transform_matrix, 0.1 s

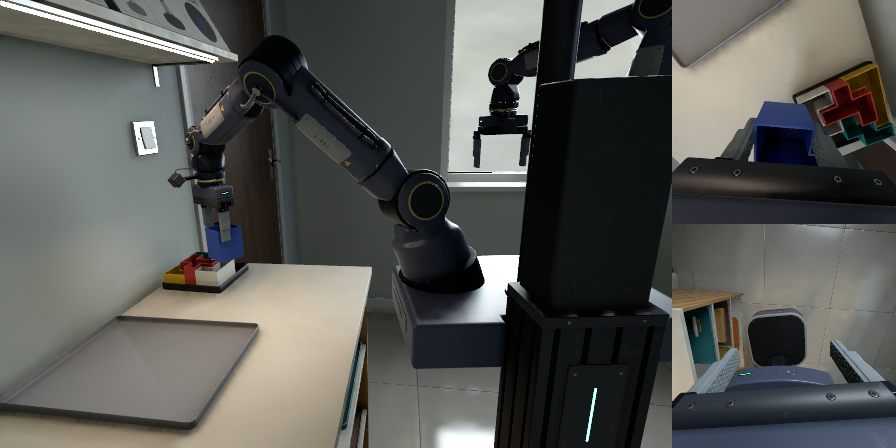R 368 -84 299, 0 0 -100, 0 -100 0, 110. L 229 644 164, -1 0 -100, 69 73 -1, 62. Base. Camera -675 339 431, 96 2 -27, 1 -100 -3
right matrix: 1.000 0.000 -0.001 0.368 0.000 -1.000 -0.001 -0.084 -0.001 0.001 -1.000 0.299; gripper: 0.110
left matrix: -0.726 0.687 -0.007 0.229 0.687 0.726 -0.002 0.644 0.004 -0.007 -1.000 0.164; gripper: 0.062
base: 0.000 0.000 0.000

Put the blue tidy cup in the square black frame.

left matrix: -0.835 0.551 -0.006 0.272 0.551 0.835 0.004 0.652 0.008 0.000 -1.000 0.164; gripper: 0.048
